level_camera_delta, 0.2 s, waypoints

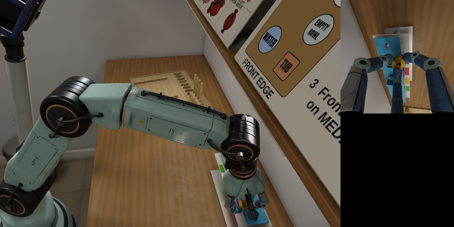R 194 607 397, 22 97 6, -85 16 50, 22, tips 0 -16 146, 17 10 147, -18 11 146. Base. Camera 756, 0 62 79, 100 0 0

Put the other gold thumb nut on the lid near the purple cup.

R518503497497493511485t500507497i487494494m513495494 B500500500
